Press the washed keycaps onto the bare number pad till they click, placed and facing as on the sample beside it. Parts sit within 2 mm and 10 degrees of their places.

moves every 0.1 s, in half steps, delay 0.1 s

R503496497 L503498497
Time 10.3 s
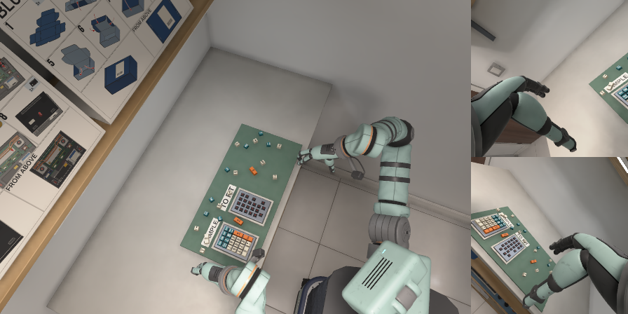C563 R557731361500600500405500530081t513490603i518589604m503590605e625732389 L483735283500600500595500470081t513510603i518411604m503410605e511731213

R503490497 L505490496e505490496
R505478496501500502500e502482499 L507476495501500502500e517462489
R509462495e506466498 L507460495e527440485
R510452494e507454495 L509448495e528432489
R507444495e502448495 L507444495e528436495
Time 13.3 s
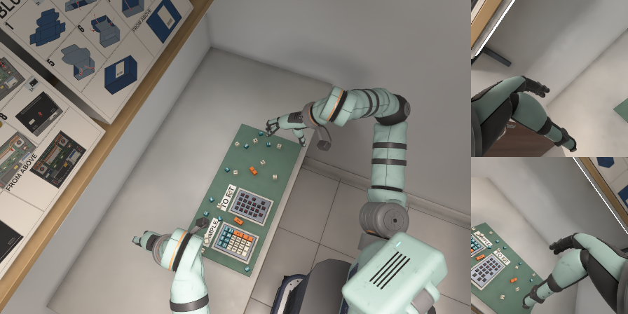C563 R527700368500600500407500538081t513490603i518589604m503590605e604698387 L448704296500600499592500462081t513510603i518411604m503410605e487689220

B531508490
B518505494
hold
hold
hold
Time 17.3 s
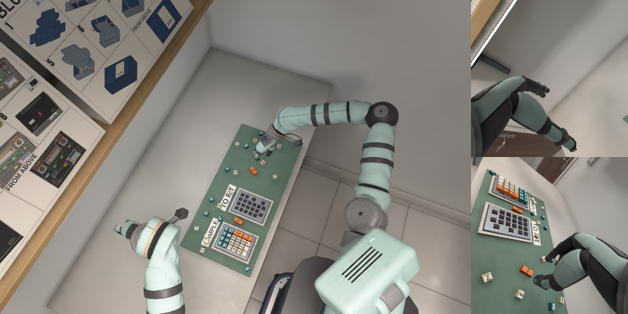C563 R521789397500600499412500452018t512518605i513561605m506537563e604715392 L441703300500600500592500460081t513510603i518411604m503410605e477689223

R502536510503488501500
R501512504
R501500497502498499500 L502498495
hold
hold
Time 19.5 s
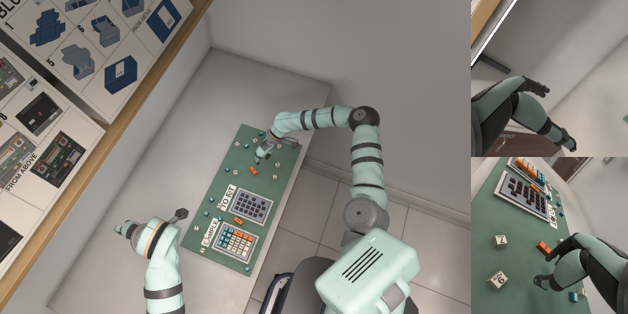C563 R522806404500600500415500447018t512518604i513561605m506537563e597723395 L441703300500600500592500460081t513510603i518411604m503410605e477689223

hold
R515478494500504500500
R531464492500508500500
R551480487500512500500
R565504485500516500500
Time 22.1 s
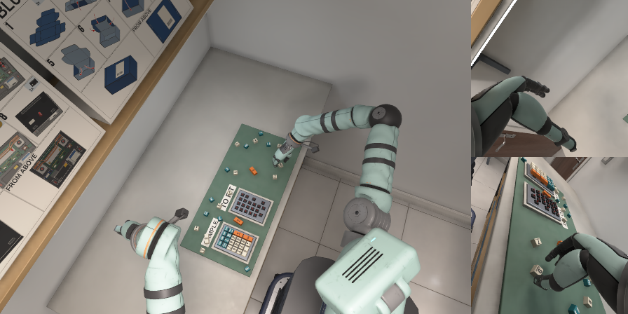C563 R540808400500600500413500451017t513519604i513560605m506537563e609717391 L441703300500600500592500460081t513510603i518411604m503410605e477689223

R501508497t500505500i500496500
Rt500504500i500496500
Rt500504500i500496500
Rt500504500i500496500
Rt500504500i500495500
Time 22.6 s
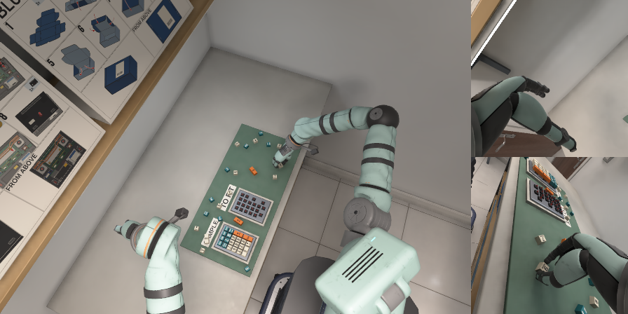C563 R540810400500600500413500451007t513526605i513554605m506537563e609718392 L441703300500600500592500460081t513510603i518411604m503410605e477689223

Rt500504500i500495500
R501494497t500502499i500497499m500500499
R501482497t500503499m500500498
R499470496500498500500m500500497
R491460482500492500500
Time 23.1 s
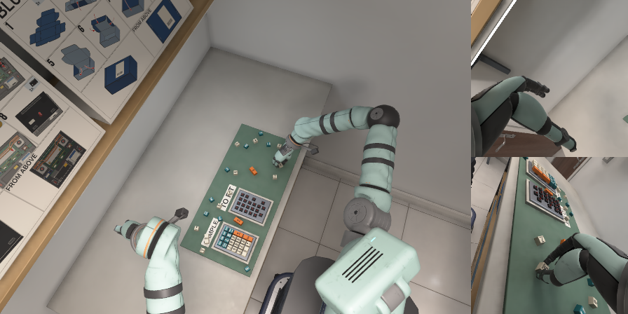C563 R540808400500600500413500451005t513527605i513552605m506537562e609716391 L441703300500600500592500460081t513510603i518411604m503410605e477689223

R475456464500484500500m500500497
R452462437500472500500
R434472412500462500500
R423484401500456500500
R419492396500454500500
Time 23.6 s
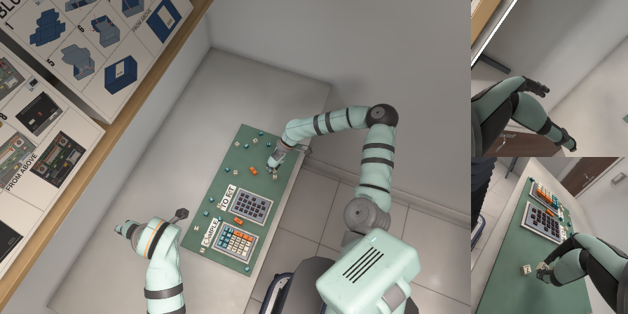C563 R528799384500600500428500431005t513527605i513552605m506537558e602719393 L441703300500600500592500460081t513510603i518411604m503410605e477689223

R422496397500454500500
R429498405498458501500
R448506428498468501500
R469514454500480500500
R487510477
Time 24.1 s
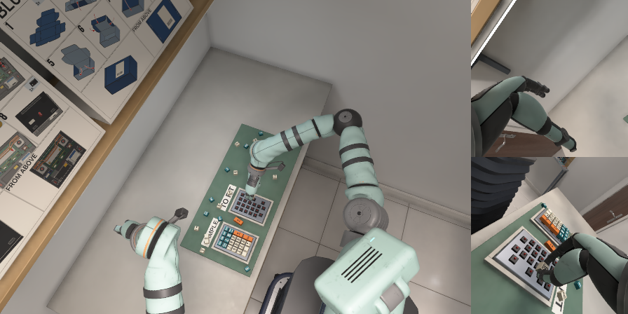C563 R509801361501600500458500409005t513527605i513552605m506537558e581730396 L441703300500600500592500460081t513510603i518411604m503410605e477688223

R497500493501498502500
hold
hold
R504508499498498501500
R504516500497496499500t500501500i500499500
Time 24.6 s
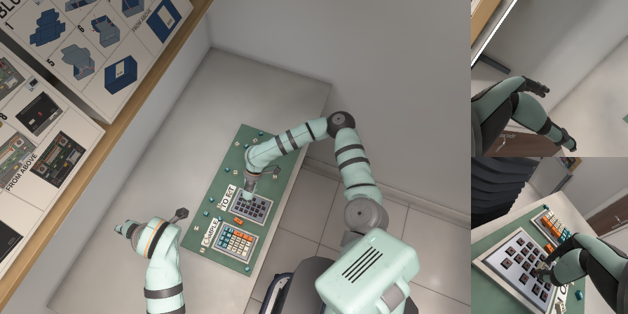C563 R508802360500600500460500408005t513527605i513552605m506537558e581731396 L441703300500600500592500460081t513510603i518411604m503410605e477688223

R503512501t500499500i500501500
R500504500t500498500i500502500
Rt500498500i500502500
R503496497t500497500i500503500
R504486499t500493500i500506500m500500501
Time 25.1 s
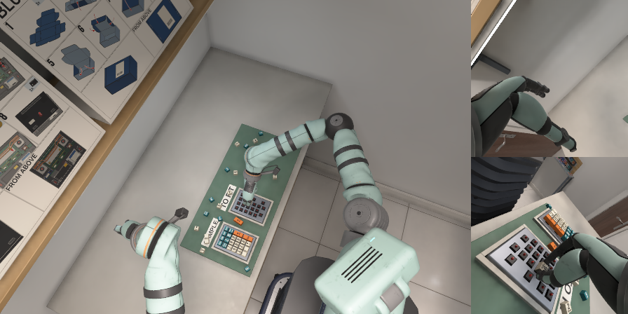C563 R508805360501600499462499408008t512525605i513554605m506537558e580732395 L441703300500600500592500460081t513510603i518411604m503410605e477688223

R503478503t500493500i500506500m500500502
R505482513503502501500
R506490521m500500502
R508494521500502500500m500500502
R506498515
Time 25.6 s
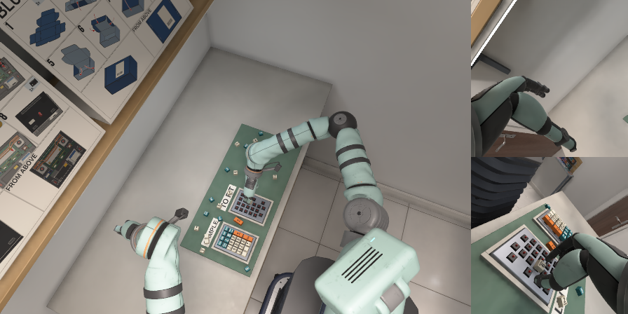C563 R509802364500600500461500408018t512518605i513560605m506537561e583730396 L441703300500600500592500460081t513510603i518411604m503410605e477688223

hold
Rm500500501
hold
hold
R501504497
R501512497
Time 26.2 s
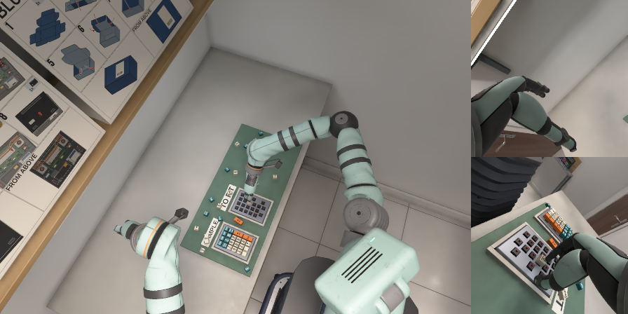C563 R510802365500600500460500408018t512518605i513560605m506537562e583731396 L441703300500600500592500460081t513510603i518411604m503410605e477688223

R501514497
R502518499
R502520499
R503520501i500503501
hold
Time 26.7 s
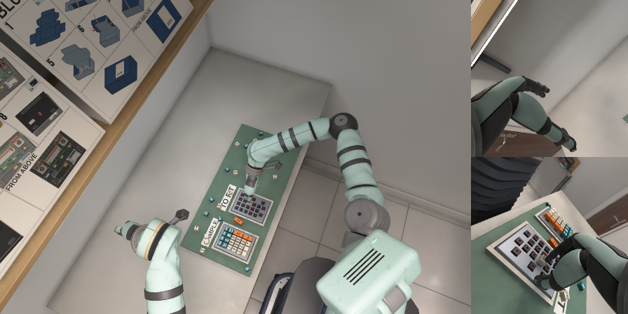C563 R509804365499600499460498408017t512518605i513557604m506537562e582732396 L441703300500600500592500460081t513510603i518411604m503410605e477689223

Ri499505502
hold
Ri499506502
R505516502i499507502
R505500502
R502484499504502499500i499508502
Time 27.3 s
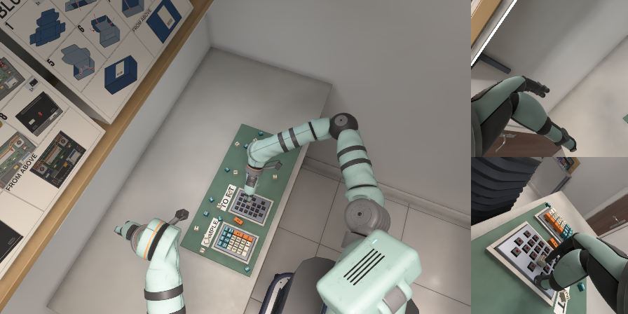C563 R510803365500600499460499408018t512518605i512559605m506537562e583732396 L441703300500600500592500460081t513510603i518411604m503410605e477689224

R489476487504510499500
R477476473506520498500i500499500
R454486449507536497500i501496499e460486496
R433492432507552495500
R421496423507558495500
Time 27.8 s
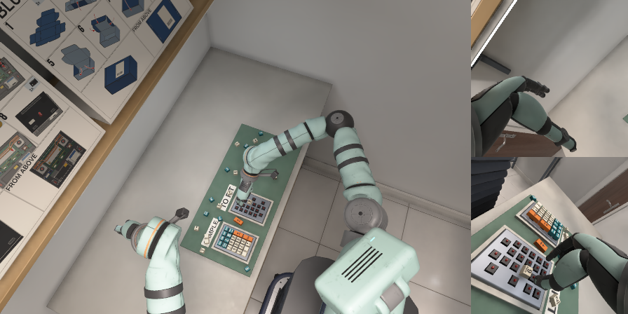C563 R500800356503600503437504422019t512518605i513562606m506537562e575728395 L441703300500600500592500460081t513510603i518411604m503410605e477689223

R415496419507562495500i500499500
R415496419506564493500
R415498419506564493500
R418508420504562494500
R424518426502558495500
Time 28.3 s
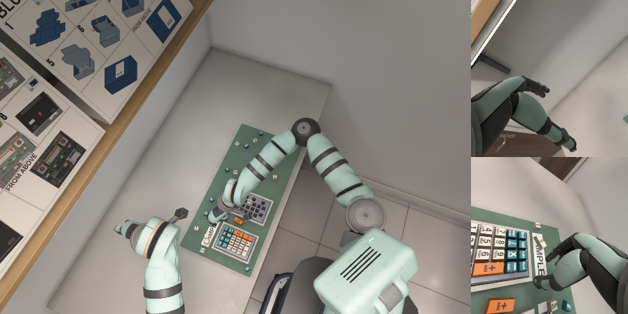C563 R476801334513599503405513471019t512518605i513561606m506537562e546727383 L441703300500600500592500460081t513510603i518411604m503410605e477689223

R443524447503542497500
R465526466504526499500
R485514484502514499500
hold
hold
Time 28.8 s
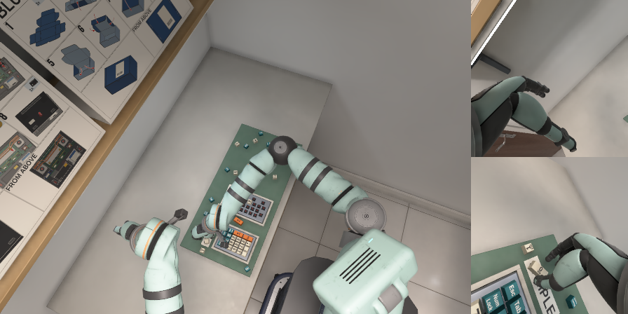C563 R467806326516599501402516494019t512518605i513561606m506537562e534731374 L441703300500600500592500460081t513510603i518411604m503410605e477689223

hold
hold
hold
R502500499
hold
hold
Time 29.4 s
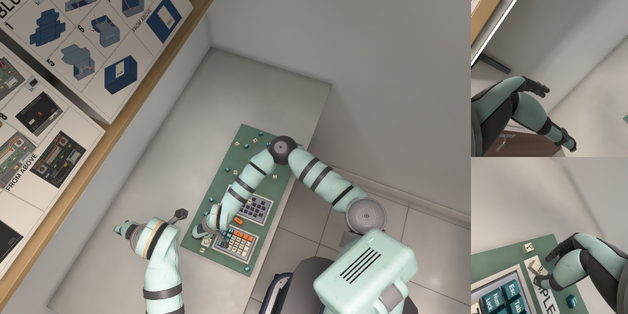C563 R467806326516599501402516494019t512518605i513561606m506537562e534731374 L441703300500600500592500460081t513510603i518411604m503410605e477689223

R502498499
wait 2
R500508500500498500500t500506500i500494500
R501518502500496500500
R500516500t500506500i500494500
R501508497t500505500i500494500
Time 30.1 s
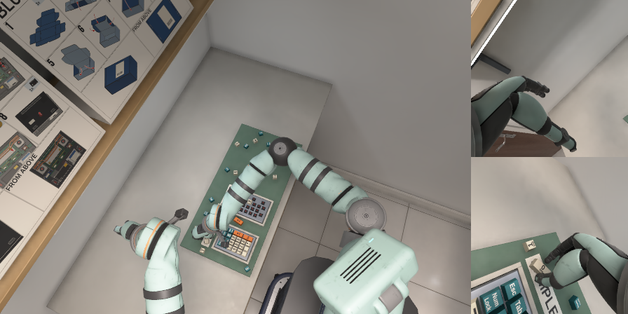C563 R467810326516599501402516492011t512523605i513555606m506537562e534733374 L441703300500600500592500460081t513510603i518411604m503410605e477689223

R502502499t500505500i500494500
Rt500505500i501493500
Rt500506500i501492500
R504500500500500500500t500502499i501495498
Rt500504498i501493497m500500499
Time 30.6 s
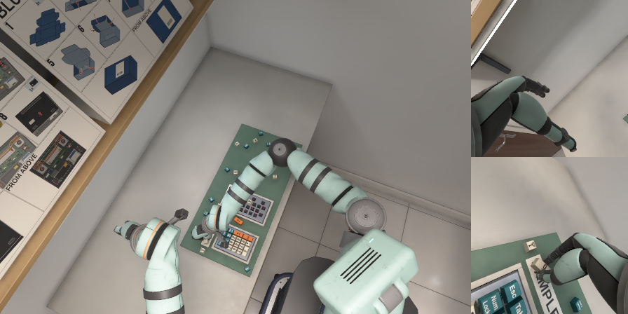C563 R467810326516599501402516492005t512527605i513552607m506537562e534734374 L441703300500600500592500460081t513510603i518411604m503410605e477689223

R504498500t501505498m500500498
R504484499t501505499m500500497
R504470499i501495499
R517460504500504500500
R533456513499510498500
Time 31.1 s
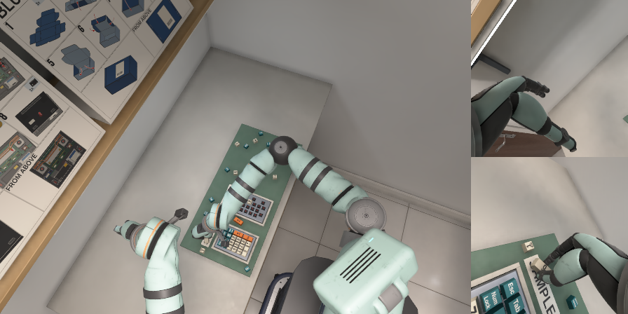C563 R468805327516599501401516493005t513526605i513551606m506537559e535730376 L441703300500600500592500460081t513510603i518411604m503410605e477689223

R559464524500516496500
R584472534500522496500
R598484541500526494500
R601494544499528492500
R601498544499528492500
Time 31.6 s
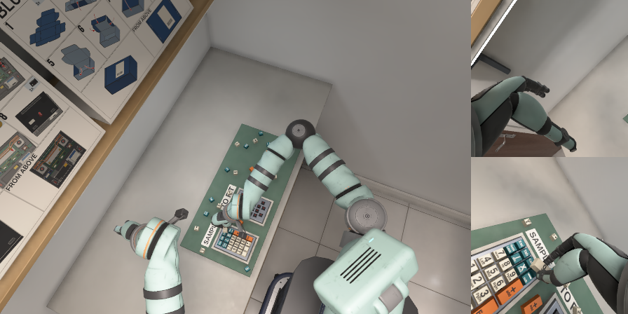C563 R491799337519598497403520514005t513527605i513551606m506537559e551723386 L441703300500600500592500460081t513510603i518411604m503410605e477689223

R600500543499528492500
R599500541499528492500
R592500537500526494500
R568508527500520494500
R543516518500512496500
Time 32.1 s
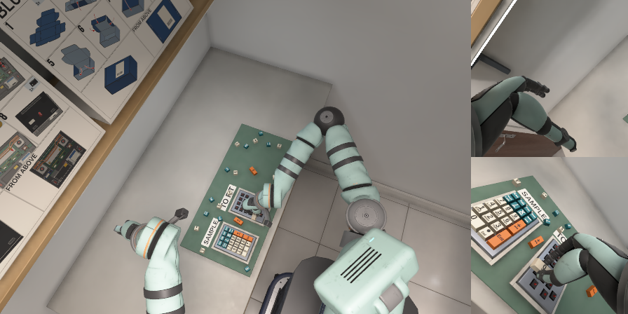C563 R515800347523597490410525536005t513527605i513551606m506537559e571720393 L441703300500600500592500460081t513510603i518411604m503410605e477689223

R522512507
hold
R502498499
hold
R501498497t501504499i500497499m500500499
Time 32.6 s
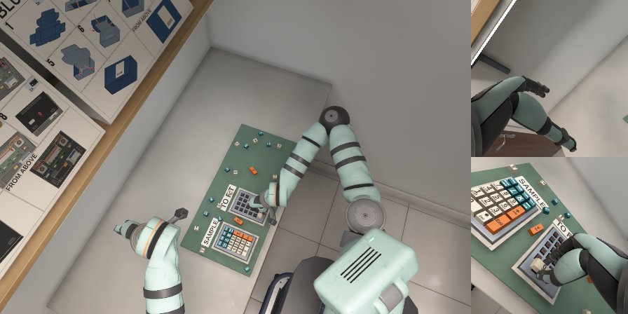C563 R518802348523597490411526538005t513527605i513551606m506537559e574721394 L441703300500600500592500460081t513510603i518411604m503410605e477689223

R501506497501502502500t500501500i500499500
R501512497503504501500t500499500i500501500m500500501
R501508497503504501500t500498500i500501500m500500501
R501504497t500498500i500502500
Rt500497500i500502500
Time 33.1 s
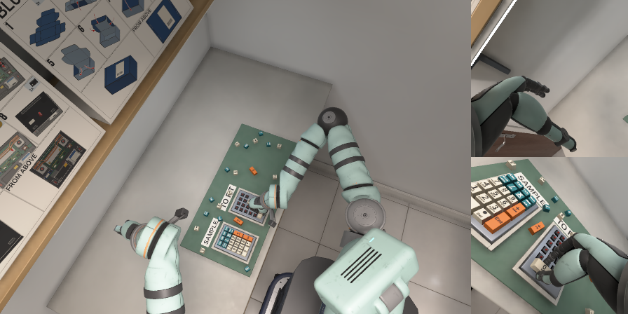C563 R517805348522597490412524541008t513525605i513553606m506537560e572723394 L441703300500600500592500460081t513510603i518411604m503410605e477689223

R501494497501498502500t500495500i500506500
R503484497502498506500t500493499i500508499m500500501
R507476497503498507500t500495499m500500502
R515482494503498507500e511486500
R515492488503498507500e490472495
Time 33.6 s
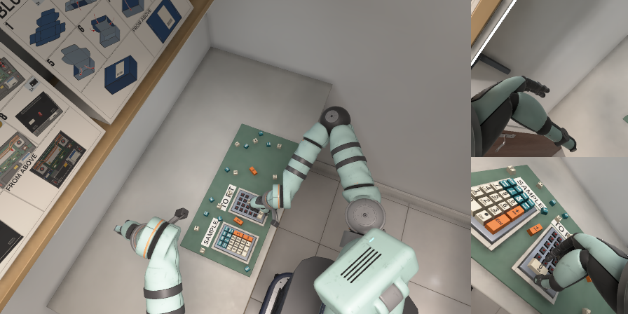C563 R519801348518598492410519540018t512518604i513561605m506537561e575721394 L441703300500600500592500460081t513510603i518411604m503410605e477689223

R516496485502498506500m499500501e460432479
R514500482499498503500e422394455
R515500490e403380428
R515498505503500497500e430410437
R509496507i499499500e471462469
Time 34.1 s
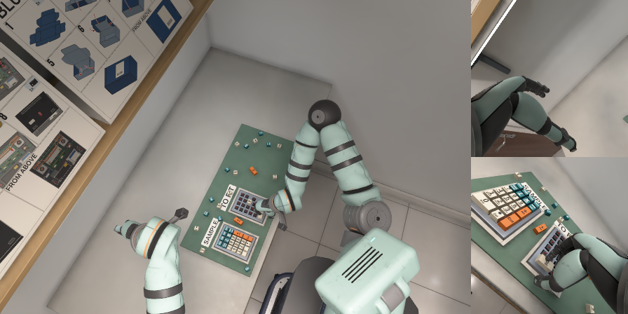C563 R522802346515599493409517538019t512518604i513561605m505537562e558697382 L441703300500600500592500460081t513510603i518411604m503410605e477689223

hold
Ri500499500
hold
hold
R499502498501502502500
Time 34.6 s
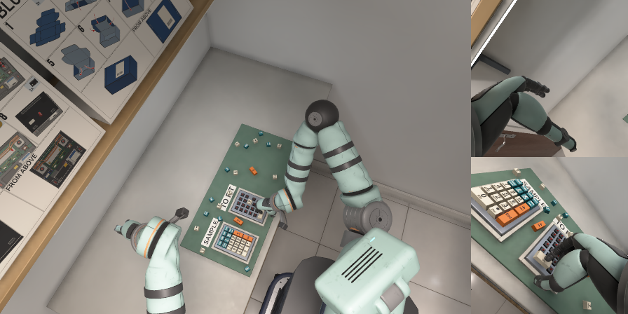C563 R523802346516598493409517538019t512518604i513561605m505537562e557696381 L441703300500600500592500460081t513510603i518411604m503410605e477689223

R500508500501502504500
R504512499
R504516499i499502501
R504518500e497528510
R506520500i499504501e497530510
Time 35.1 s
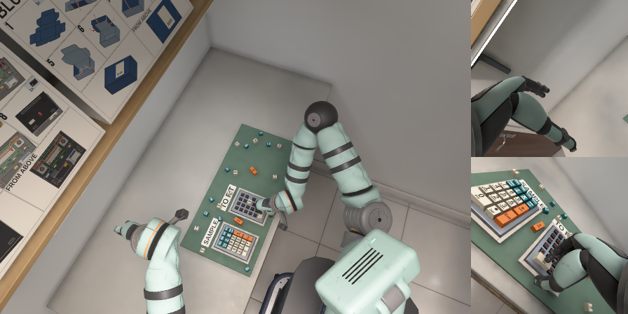C563 R522803346513599494409514539017t512518604i513557604m505537562e558699383 L441703300500600500592500460081t513510603i518411604m503410605e477689223

Ri500505502e494522507
Ri500506502
Ri500507502
Ri500508502
R508516499t500497500i500512502
R503498501t500491500i500520502e504504500
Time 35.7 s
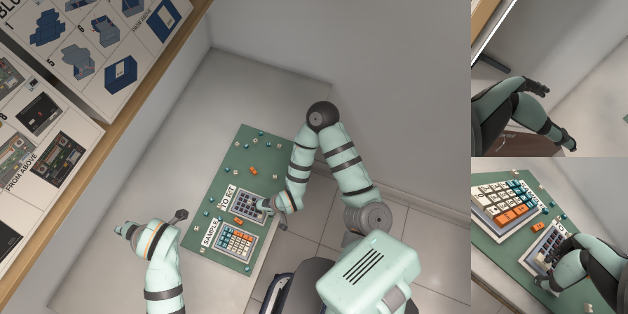C563 R522803347512599495409513539017t512518604i513557604m505537562e559700384 L441703300500600500592500460081t513510603i518411604m503410605e477689223

R495482504i501523501e522494507
R484480502500504500500i500521499e513498506
R473484496501506504500i500501499e494508500
R452490487505512507500i499493500e466522494
R431498484506518510500i499491500e447536491
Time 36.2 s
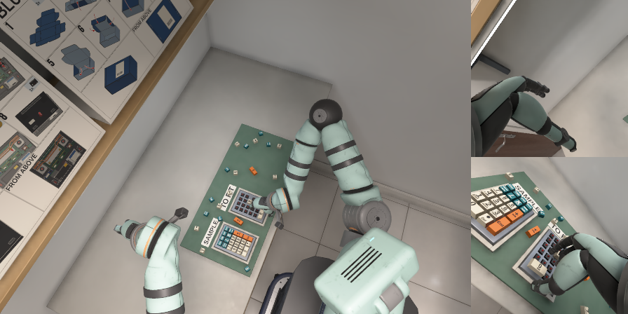C563 R517800347511599494411513543036t512509604i513577605m505537562e558702384 L441703300500600500592500460081t513510603i518411604m503410605e477689223

R422512481508520514500i500495500e431546482
R424524482508518514500e430554480
R444526488506514510500e453552488
R465522492503510507500e468542489
R485510495
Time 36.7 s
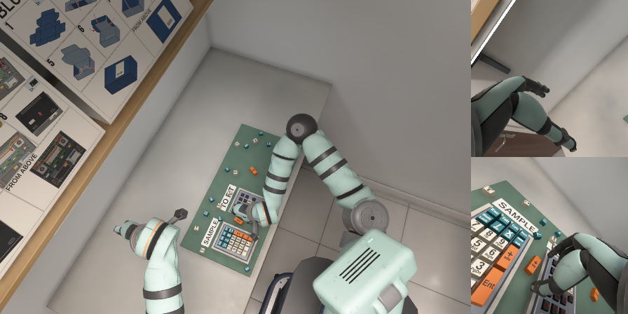C563 R498805343502600500418501557033t512509604i513571605m505537562e544714380 L440703300500600500592500460081t513510603i518411604m503410605e477688223

hold
hold
hold
R503512501t501503500i500496500
R503522501t501505500i500494500
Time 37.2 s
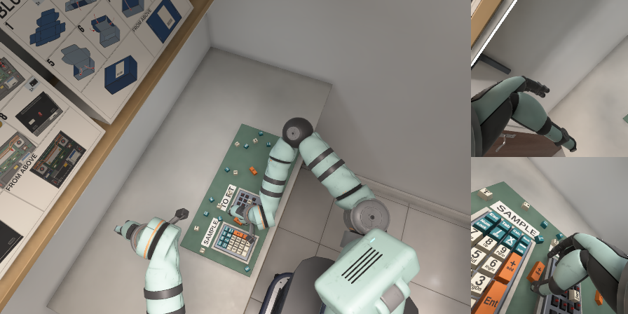C563 R497806343500600500419500558033t512509604i513570605m505537562e543716380 L441703300500600500592500460081t513510603i518411604m503410605e477689223

R502518499t500505500
R502508499t500504500i500495500
R504502499t500504500i500495500
Rt500504500
Ri500496500
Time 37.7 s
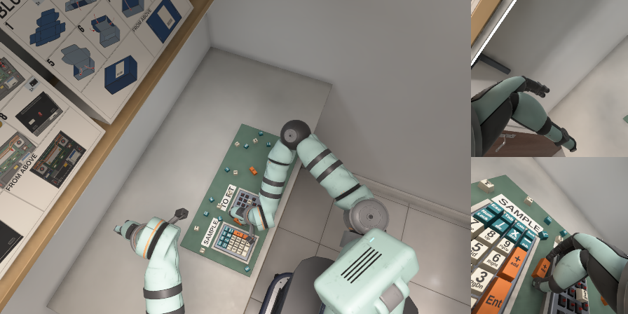C563 R497810343500600499419500558022t513515604i513562605m505537562e542718380 L441703300500600500592500460081t513510603i518411604m503410605e477689223

Rt500504500i500496500
R499496498t500501500i500499500
R499492498t500502500i500498500m500500499
R502482499t500504500i500497500m501500497
R504470500
R512462508502496499500i500496499
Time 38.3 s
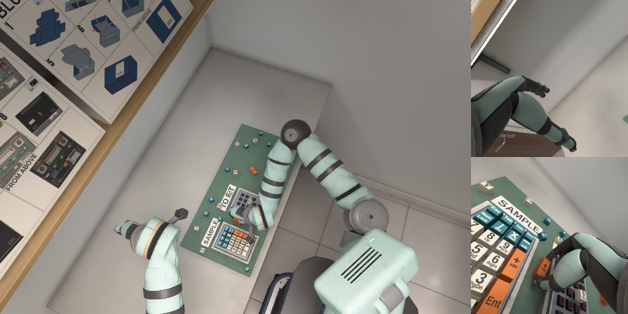C563 R497808343500600500419500558020t513517605i513561606m505537560e544716380 L441703300500600500592500460081t513510603i518411604m503410605e477689223

R519458521502492499500t500504499i500495499m500500499
R533462541500490500500
R545470560500486500500m500500499e595474540
R552484568500482500500e607484538
R551496564500482500500e601494529
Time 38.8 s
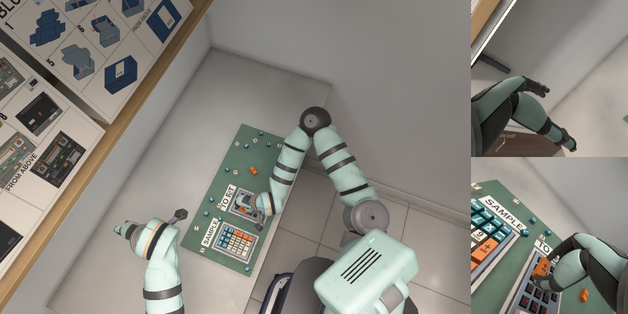C563 R505799354500600500413500549019t513517604i512560605m506537559e566709390 L441703300500600500592500460081t513510603i518411604m503410605e477688223

R538508548500488500500e569506516
R522516528500492500500e541518512
R511512511
hold
hold
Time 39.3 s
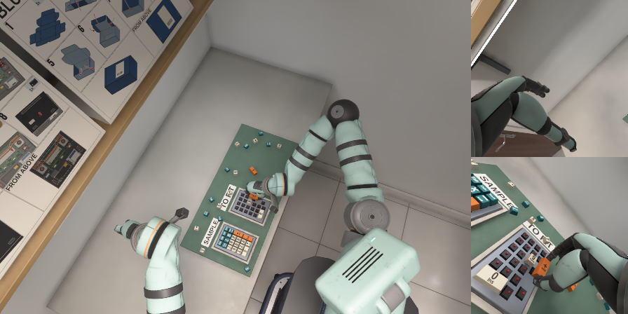C563 R512802364500600500409500541019t513517604i512560605m506537558e577711393 L441703300500600500592500460081t513510603i518411604m503410605e477689223

R501496497
hold
hold
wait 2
R500496496
hold
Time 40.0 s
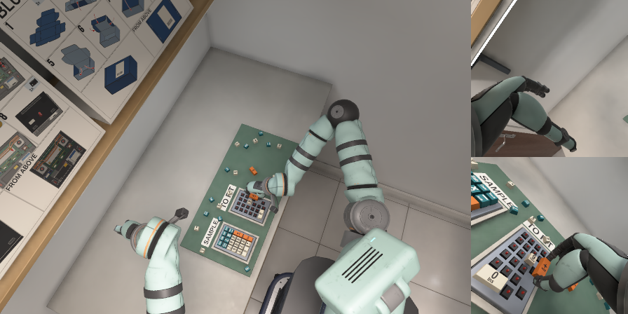C563 R512802364500600500409500542019t513517604i512560605m506537558e577711393 L441703300500600500592500460081t513510603i518411604m503410605e477688223

R501496497
hold
R501502497t500502500i501498500
R502512495t500501500i500499500
R502516495499500503500t500499500i500501500
R501508497t500498500i500502500
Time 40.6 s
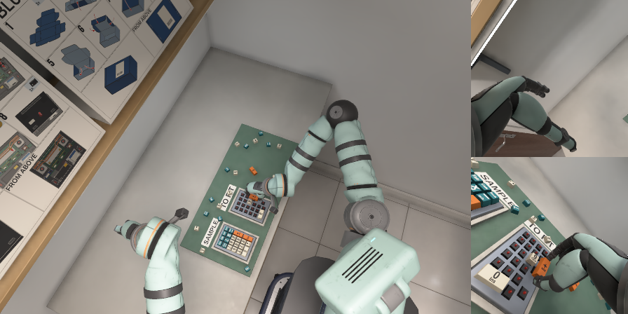C563 R512804363499600500409500542020t513516604i513561605m506537558e576713393 L441703300500600500592500460081t513510603i518411604m503410605e477688223

R501502497t500497500i500503500
R501498497t500497500i500503500
R501490497502498499500t500493500i500507500m500500502
R505480496t500495500m500500503
R516480492t500496500
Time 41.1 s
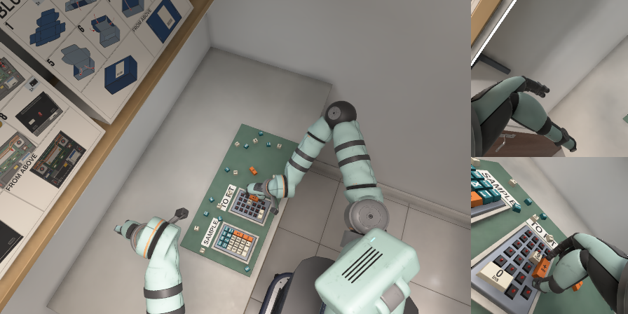C563 R512804363499600500409499541028t513511604i512567606m506537559e577712393 L441703300500600500592500460081t513510603i518411604m503410605e477688223

R533486485499498498500m500500502
R537492486
R530496488
R518498491502500499500
R509498495
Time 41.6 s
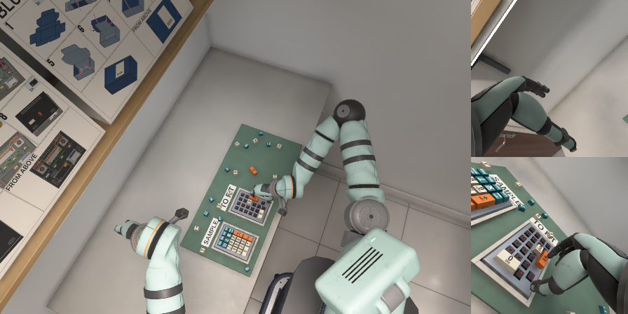C563 R520802361500600500408500540032t513509604i512570605m506537562e583712393 L441703300500600500592500460081t513510603i518411604m503410605e477688223

hold
R501498497
hold
R501500497
R501508497
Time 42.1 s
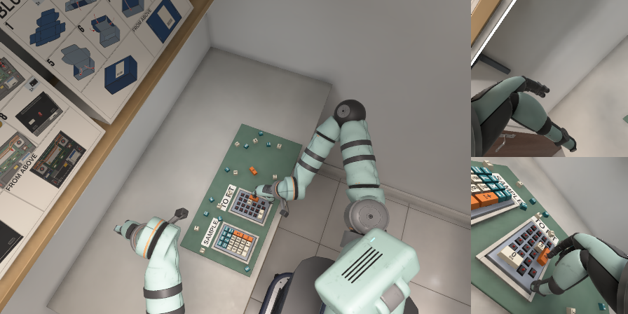C563 R520802360500600500408500540032t513509604i512570605m506537562e583713393 L441703300500600500592500460081t513510603i518411604m503410605e477688223

R502514499
R502514499
R502518499
R500520500i501501500
R501520502
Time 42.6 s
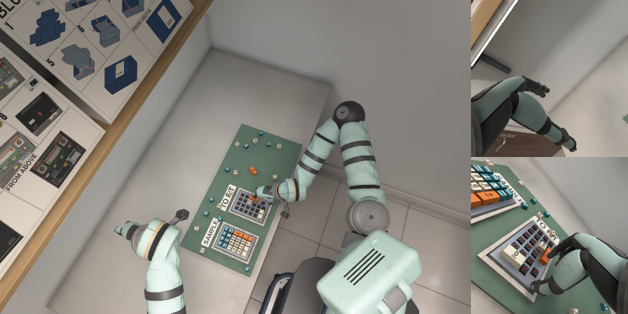C563 R520803360498600501408498540032t513509604i512569605m506537562e582714394 L441703299500600500592500460081t513510603i518411604m503410605e477689223

hold
Ri501502501
Ri501503502
Ri502503502
hold
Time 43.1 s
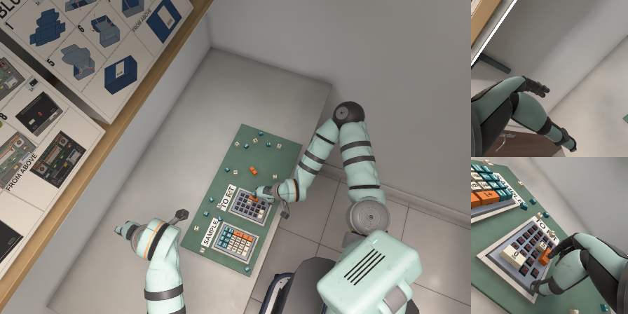C563 R520804360497600501408497540032t513509604i512569605m506537562e582714394 L441703300500600500592500460081t513510603i518411604m503410605e477689224

Ri502503501
Ri502504501
R502510499t500505500i501495501
R502492499
R501480508498502494500t500505500i500495500e512476498
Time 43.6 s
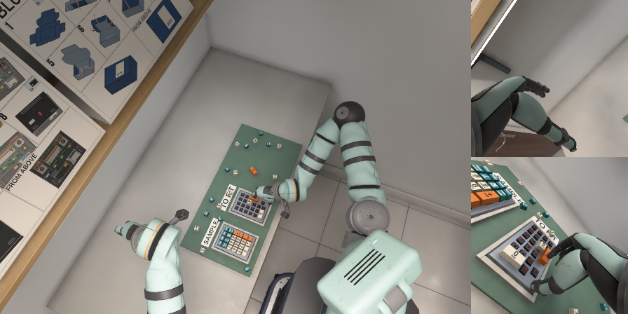C563 R520803360499600501408498540028t513512604i513567606m506537562e582714394 L441703300500600500592500460081t513510603i518411604m503410605e477689224

R500474522499506496500t500504500i500495499
R501480542499512498500t500504500i500496499
R499488574500520500500t500504500i500497500e540502499
R496494596500526500500t500502500i500498500e539504500
R494498607500530500500t500502500i500497500m500500499e521500498
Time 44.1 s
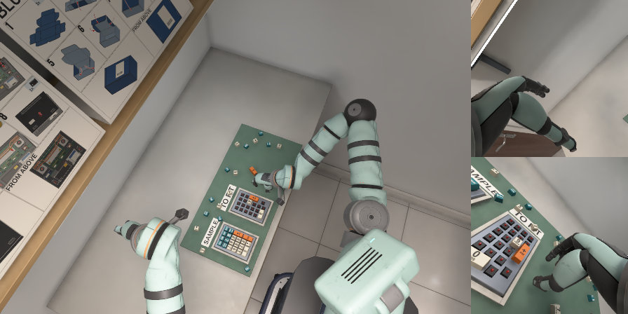C563 R519800377500600500415500553020t513517605i513561605m506537562e592711393 L441703300500600500592500460081t513510603i518411604m503410605e477689223

R491496611502532499500t500501500i500499500m500500501e511496500
R491496611502530499500t500503500i500497500m500500499e496498500
R493496610503530501500t500501500i500501500m500500501
R495496609503532501500
R495502609502530499500
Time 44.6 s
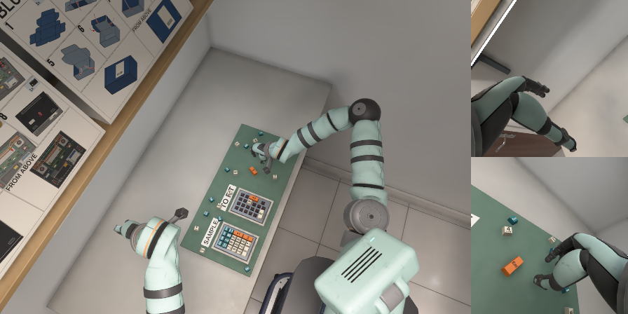C563 R517800409500600499435500576017t513519605i513560605m506537562e592711393 L441703300500600500592500460081t513510603i518411604m503410605e477689223

R494512605502528499500
R494522588503526501500
R495526560503518501500
R498520533502510499500
R502508512
